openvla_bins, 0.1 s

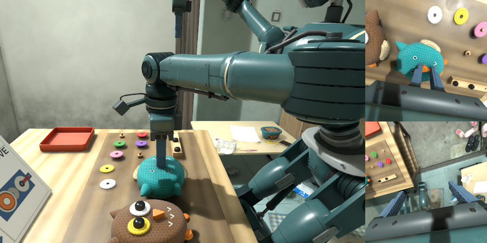R -18 -332 908, -5 93 37, -2 -37 93, 110. L -51 86 560, -4 93 38, -12 -38 92, 19. Base. Camera 364, 5 -93 -37

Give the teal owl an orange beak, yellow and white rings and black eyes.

128 128 128 128 128 128 255 128 128 128 128 128 128 0 128 128 128
